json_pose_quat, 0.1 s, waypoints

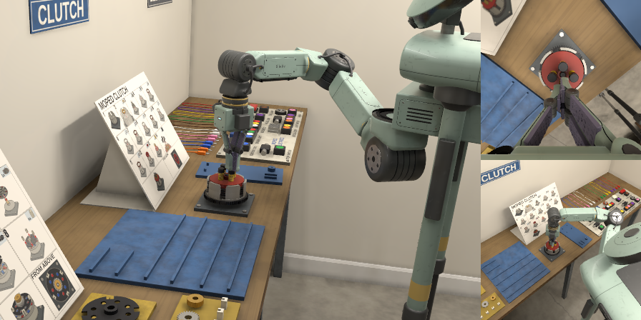R 602 110 939, 0 0 -100, -50 -87 0, 0. Base. Camera -13 1371 1426, 40 -86 -32, -90 -44 6
{"arm": {"position": [0.602, 0.110, 0.939], "rotation": [0.002, -0.967, 0.256, 0.001], "gripper": 0.000}, "base": [0.000, 0.000, 0.000]}

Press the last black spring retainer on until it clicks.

{"arm": {"position": [0.602, 0.110, 0.953], "rotation": [0.001, -0.968, 0.250, 0.003]}, "base": [0.001, 0.000, 0.000]}
